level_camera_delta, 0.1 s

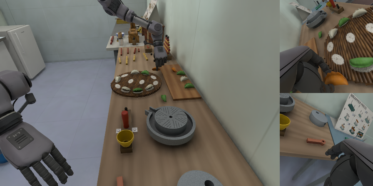R -250 375 241, 0 100 0, 88 0 -47, 96, tips 15 -12 123, 26 105 124, 5 106 125, -16 106 122, -40 102 103. L 100 433 965, 0 100 1, -13 -1 99, 7, tips 15 -30 124, 22 -61 125, 5 -43 69, -11 -41 61, -27 -38 55. Base. Camera 483, -2 54 84, 100 4 0

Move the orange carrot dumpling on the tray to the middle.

R500500500 L487484488500479500493t501494499i500504499r500500499l500500500
